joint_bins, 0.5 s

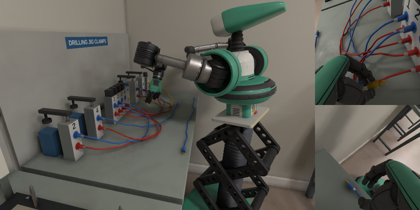R joints 125 52 -112 114 -71 106 17, 407 -224 1007, 23 13 -96, -70 -66 -26, 25, tips 15 27 124, 23 66 125, 6 67 125, -10 40 66, -21 39 59. L joints 117 36 -116 106 -85 101 23, 462 195 943, 35 4 -93, 63 -75 20, 9, tips 15 -35 124, 25 -59 126, 7 -58 125, -10 -42 56, -22 -42 51. Torso joints 245. Base. Camera -299 934 1310, 64 -69 -35, -73 -68 0

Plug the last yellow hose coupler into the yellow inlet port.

127 128 127 128 127 127 128 66 128 128 128 128 128 128 128 128 128 128 128 128 128 128 128 120 119 117 89 104 109 80 0 128 128 128 128 128 128 128 128 128 128 128 128 128 128 128 130 128 128 128
